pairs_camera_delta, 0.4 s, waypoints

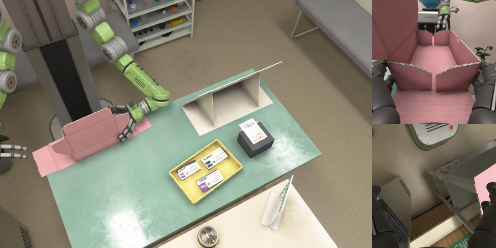R -780 150 1538, 24 36 90, 96 -22 -17, 126, tips 18 -95 132, 18 95 133, -18 95 133, -18 -95 133. L -333 5 1604, -86 50 -9, -48 -75 46, 126, tips 18 81 141, 18 -85 140, -18 -81 141, -18 81 141. Base. Camera 2266, 3 -53 -85

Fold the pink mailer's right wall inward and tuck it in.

R: position x=-8 y=+3 z=+7 rotation rx=-0.3 ry=-0.4 rz=-1.0 thumb thumb_x=+0 thumb_y=+0 thumb_z=+0 index index_x=+0 index_y=+0 index_z=+0 middle middle_x=+0 middle_y=+0 middle_z=-1 ring ring_x=+0 ring_y=+0 ring_z=+0 | L: position x=+0 y=+1 z=+0 rotation rx=+0.3 ry=-0.1 rz=+0.2 thumb thumb_x=+0 thumb_y=-28 thumb_z=+7 index index_x=+0 index_y=+43 index_z=+11 middle middle_x=+0 middle_y=+48 middle_z=+8 ring ring_x=+0 ring_y=-49 ring_z=+7
